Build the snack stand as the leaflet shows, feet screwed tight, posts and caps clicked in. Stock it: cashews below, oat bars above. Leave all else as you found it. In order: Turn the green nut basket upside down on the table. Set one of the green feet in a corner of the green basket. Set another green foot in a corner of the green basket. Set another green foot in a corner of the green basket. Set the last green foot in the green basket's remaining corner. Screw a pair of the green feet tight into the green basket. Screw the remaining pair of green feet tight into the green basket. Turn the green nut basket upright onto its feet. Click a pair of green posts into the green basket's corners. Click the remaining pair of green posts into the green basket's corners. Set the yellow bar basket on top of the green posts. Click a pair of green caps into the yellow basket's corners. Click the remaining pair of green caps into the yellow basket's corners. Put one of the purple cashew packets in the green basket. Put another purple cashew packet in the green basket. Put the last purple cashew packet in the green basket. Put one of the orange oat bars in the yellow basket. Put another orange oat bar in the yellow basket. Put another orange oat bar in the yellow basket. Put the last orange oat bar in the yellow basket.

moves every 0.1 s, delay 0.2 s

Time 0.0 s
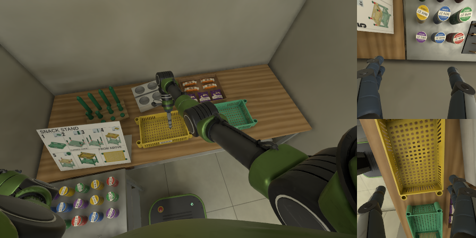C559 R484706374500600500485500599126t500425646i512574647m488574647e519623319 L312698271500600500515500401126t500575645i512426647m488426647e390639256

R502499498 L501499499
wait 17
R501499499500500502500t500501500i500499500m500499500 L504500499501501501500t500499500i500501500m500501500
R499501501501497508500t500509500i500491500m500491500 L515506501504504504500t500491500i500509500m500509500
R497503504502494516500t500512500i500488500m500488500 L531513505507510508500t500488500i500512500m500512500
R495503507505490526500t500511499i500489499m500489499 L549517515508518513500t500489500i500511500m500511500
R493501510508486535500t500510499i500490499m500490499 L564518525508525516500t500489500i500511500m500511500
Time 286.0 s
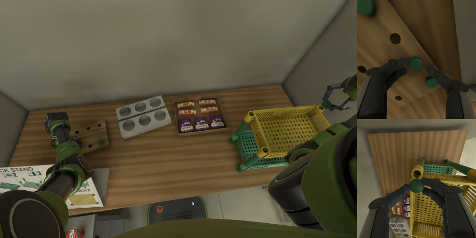C559 R660644354497599514524514404021t500479645i512518645m488517646e605635287 L351725327501600503463503407035t500527645i512475647m488475647e409642278

Li500506500m500506500
Lt500496501i500506500m500506500
L499500498500500499500t500496500i500501499m500506499
Lt500495500i500500499m500500499
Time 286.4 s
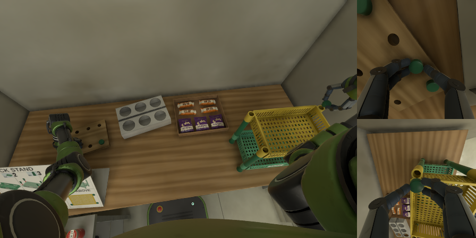C559 R660644354497599514524514404021t500479645i512518645m488517646e605635287 L352726327501600503463503407025t500523645i512480647m488481647e409642278

L499501498t500496498i500505498m500504498
Lt500490496i500511497m500510497
Lt500485494i500516495m500515495
L500499499t500484494i500516495m500516495
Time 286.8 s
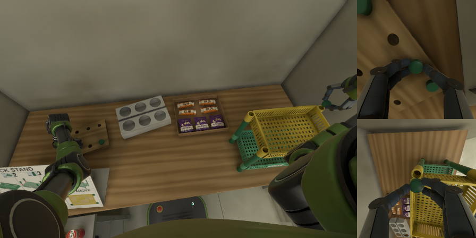C559 R660644354496599514524514404021t500479645i512518645m488517646e605635287 L352726327501600502463503407022t500520645i512481647m488481647e408642278

L499493499t500485494m500515495
L499485499
R499498498 L499479499m500514495
L500478498
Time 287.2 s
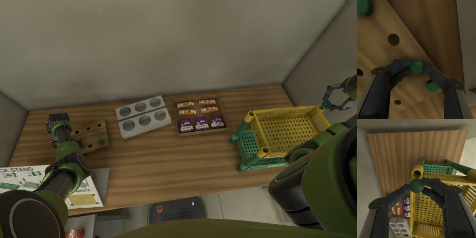C559 R660644354497599514524514404021t500479645i512518645m488517646e605635287 L352725327502600503463503407021t500520645i512482647m488483647e409642278

L500484498
hold
hold
hold
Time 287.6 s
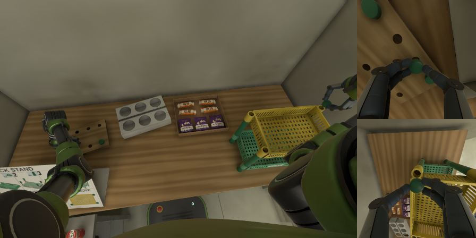C559 R660644354497599514524514404021t500479645i512518645m488517646e605635287 L352719327501600503463503407021t500520645i512482647m488483647e410644276

hold
hold
L512494507501505500500
Ri500493498 L525489515502510499500
L543482525503517499500
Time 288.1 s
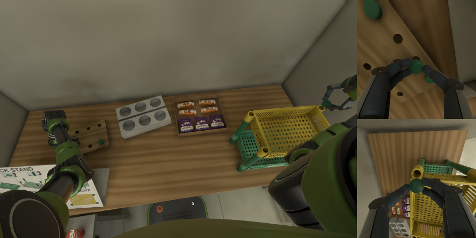C559 R660644354497599514524514404021t500479645i512518645m488517646e605635287 L352719328502600503462503407021t500520645i512482647m488483647e411644276

L556478531504522498500
L564475534504525498500
L568474534504527497500
L570474533504527497500
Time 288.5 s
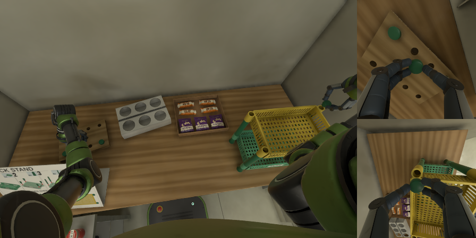C559 R660644354497599514524514404021t500479645i512518646m488518646e605635287 L368712337504600506444507418021t500520645i512482647m488483647e420648274

L571474531504527497500
L572474529503526497500
L573474527503526497500
L574474525503526497500
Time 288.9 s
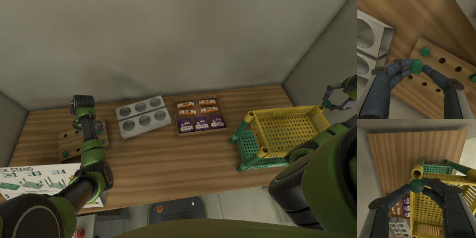C559 R660644354497599514524514404021t500479645i512518646m488518646e605635287 L390704348508599508422511438021t500520645i512482647m488483647e429651273

L575474523503526498500
L575474521503526498500
L575474519503525498500
L575474517503525498500
